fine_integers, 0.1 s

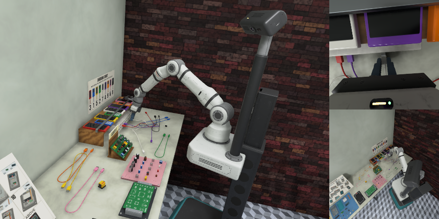R 729 -69 831, 20 7 -98, 32 -95 0, 15. Base. Camera -156 1207 1549, 40 -84 -37, -87 -47 12
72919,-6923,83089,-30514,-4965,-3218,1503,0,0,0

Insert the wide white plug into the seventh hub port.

73661,-6650,82803,-30537,-4975,-2856,0,-3,0,0
